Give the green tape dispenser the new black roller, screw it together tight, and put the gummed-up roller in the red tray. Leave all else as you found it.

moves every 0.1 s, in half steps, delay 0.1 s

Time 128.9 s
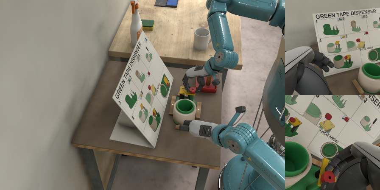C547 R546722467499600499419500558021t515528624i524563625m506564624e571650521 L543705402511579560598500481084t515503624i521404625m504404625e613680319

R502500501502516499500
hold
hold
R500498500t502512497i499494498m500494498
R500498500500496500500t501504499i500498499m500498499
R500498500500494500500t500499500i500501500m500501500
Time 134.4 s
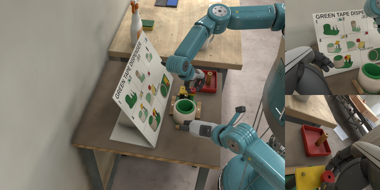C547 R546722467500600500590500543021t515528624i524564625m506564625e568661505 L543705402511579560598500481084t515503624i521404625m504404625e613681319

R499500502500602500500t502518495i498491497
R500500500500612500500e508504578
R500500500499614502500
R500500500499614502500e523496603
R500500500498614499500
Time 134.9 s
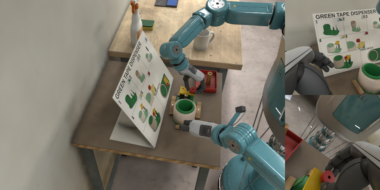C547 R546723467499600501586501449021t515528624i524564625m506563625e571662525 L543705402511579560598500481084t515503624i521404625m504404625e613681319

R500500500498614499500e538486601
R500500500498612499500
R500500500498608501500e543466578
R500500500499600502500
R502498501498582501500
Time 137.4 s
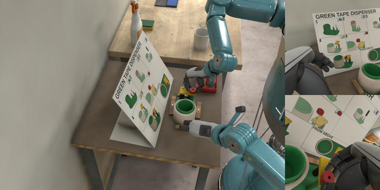C547 R546723467500600500423500564021t515528624i524564625m506563625e570651520 L543705402511579560598500481084t515503624i521404625m504404625e613681319

hold
Rt501508498i499496499m500496498
R500498500500498500500t499500500i499500500m500500501
R500498500500496500500t499499500i500501500m500501501
R500498500500494500500t499499500i500501500m500502500
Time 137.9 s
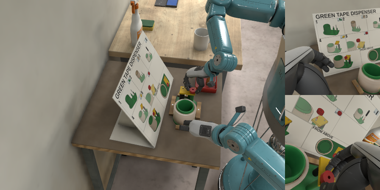C547 R546722467500600500422500563024t516526624i524566625m506565626e570651520 L543705402511579560598500481084t515503624i521404625m504404625e613681319

R500498500500488500500t499498500i500502500m500502500
R500498500502476501500t499497500i500503500m500503500
R500498500502448501500t500495500i500506500m500507500
R500500500500414500500e523482568
R502500501498394499500t500498500
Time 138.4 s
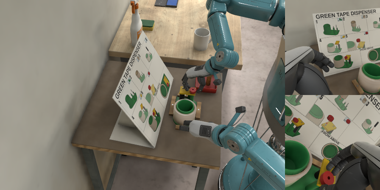C547 R546722467500600501404500529035t515521624i524572625m506571626e573649528 L543705402511579560598500481084t515503624i521404625m504404625e613681319

R502498501499386498500
R500500500500388500500e545492585
R500500500500392500500m501500500
R500500500498404499500e531472536 Le500498500
R500498500498426499500
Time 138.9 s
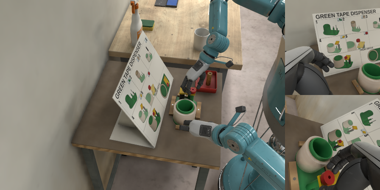C547 R546722467500600501423501436037t515521624i524573625m507573626e583645547 L543705402511579560598500481084t515503624i521404625m504404625e613681319

R498498501498442499500e508462494
R500500500499448498500
R496498501500450500500e500500500
R496500499499446502500
R499502502500442500500
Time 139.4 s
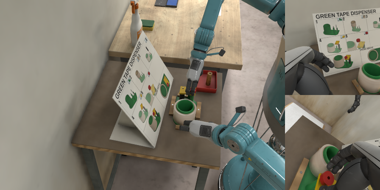C547 R546722467500600501463501407037t515521624i524573625m507573626e583643547 L543705402512579560598500481084t515503624i521404625m504404625e613681319

R501500502500440500500
R502500501500434500500
R501500498500416500500
R501502498500398500500e462546445
R501502498500390500500
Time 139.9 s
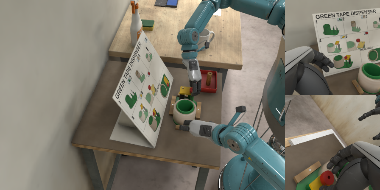C547 R546722467500600500522500402037t515521624i524573625m507573626e580656546 L543705402511579560598500481084t515503624i521404625m504404625e613681319

R501500498500386500500e456520405
R500500500502386501500
R498500499502386501500e468504392
R500502500502386501500
R500502500504386501500e485494404
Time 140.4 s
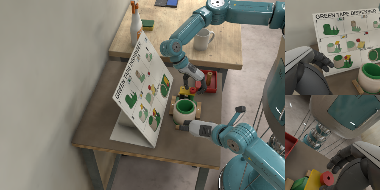C547 R546722467501600499595499469037t515521624i524573625m507573626e570662523 L543705402511579560598500481084t515503624i521404625m504404625e613680319

R500502500503386503500
R498502501503392503500
R498502501503420503500e500486460
R498502501503452503500
R498500501501478502500
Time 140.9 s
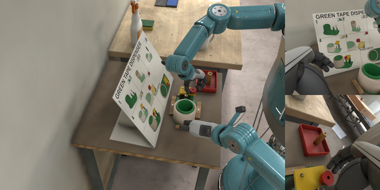C547 R546722467501600500584500555037t515521624i524573625m507573626e568660504 L543705402511579560598500481084t515503624i521404625m504404625e613680319

hold
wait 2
Rt500503500i500496500m500496500
Rt500505500i500495500m500494500
Rt500505500i500495500m500494500
Rt500504500i500495500m500494500
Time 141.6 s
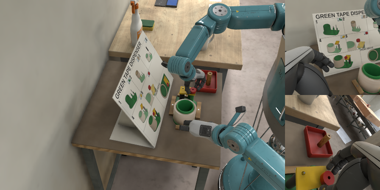C547 R546723467500600500582500557031t515523624i524569625m507569626e568660504 L543705402511579560598500481084t515503624i521404625m504404625e613680319

Rt500504500i500495500m500494500
Rt500499500i500495500m500497500
Rm500500499
Rt501509498i499497499m499495498
Rt501517496i499494498m499492497
hold
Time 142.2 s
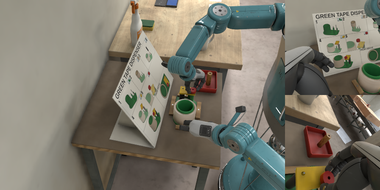C547 R546723467500600500582500557022t515527624i524564626m506564625e568660504 L543705402511579560598500481084t515503624i521404625m504404625e613680319

R500500500500502500500i499493498m500492497
R500500500500516500500
R500500500500540500500
R500500500500572500500
R500500500500598500500e501508551
R500500500500612500500
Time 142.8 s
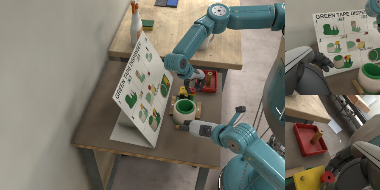C547 R546723467500600500597500522021t514527624i524563625m507564625e568662510 L543705402511579560598500481084t515503624i521404625m504404625e613681319

R500500500500614500500t502516496i499493498e511500587
R500500500498614499500t503518495i499492497m499491496
R500500500498614499500t503520494i499491497m499490496e532494608
R499500502498614499500
R499500502499612502500i498491497e544476597
